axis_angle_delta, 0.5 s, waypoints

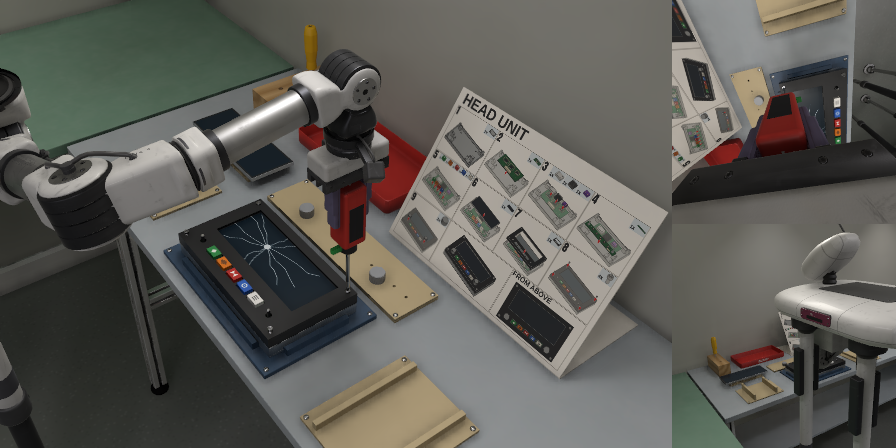R 629 -381 1074, 1 -1 -100, -100 0 -1, 42. Base. Camera 99 -1079 1804, 45 61 -65, 81 -58 1

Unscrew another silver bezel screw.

position: 0.1 0.0 -0.9; rotation: 0.96 0.23 0.14 0.6; gripper: 3.2
base: 0.0 0.0 0.0
